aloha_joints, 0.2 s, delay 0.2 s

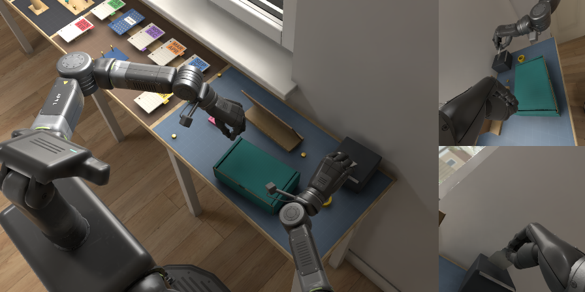R joints 54 43 -80 97 134 52 -70, 621 -170 969, 85 8 -52, 52 4 85, 0, tips 15 40 123, 20 51 125, 4 51 125, -12 48 121, -28 49 109. L joints 80 46 -84 103 82 -53 0, 480 103 965, 0 0 -100, -54 84 0, 0, tips 15 -41 124, 22 -51 126, 4 -50 125, -13 -51 122, -27 -53 109. Torso joints 327. Base. Camera 46 -438 2007, 31 44 -84, 72 -69 -9
[1.395, 0.796, -1.459, 1.804, 1.432, -0.928, -0.003, 0.00, 0.015, -0.041, 0.124, 0.022, -0.051, 0.126, 0.004, -0.050, 0.125, -0.013, -0.051, 0.122, -0.027, -0.053, 0.109, 0.938, 0.759, -1.396, 1.702, 2.341, 0.916, -1.217, 0.00, 0.015, 0.040, 0.123, 0.020, 0.051, 0.125, 0.004, 0.051, 0.125, -0.012, 0.048, 0.121, -0.028, 0.049, 0.109, 0.327, 0.000, 0.000, 0.000]

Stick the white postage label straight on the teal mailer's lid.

[1.394, 0.795, -1.460, 1.802, 1.432, -0.927, -0.004, 0.01, 0.016, -0.045, 0.123, 0.021, -0.047, 0.124, 0.004, -0.050, 0.125, -0.013, -0.051, 0.121, -0.027, -0.054, 0.109, 0.835, 0.673, -1.428, 1.864, 2.230, 1.132, -1.315, 0.00, 0.016, 0.045, 0.122, 0.020, 0.046, 0.124, 0.004, 0.050, 0.124, -0.013, 0.047, 0.121, -0.028, 0.049, 0.109, 0.327, 0.000, 0.000, 0.000]
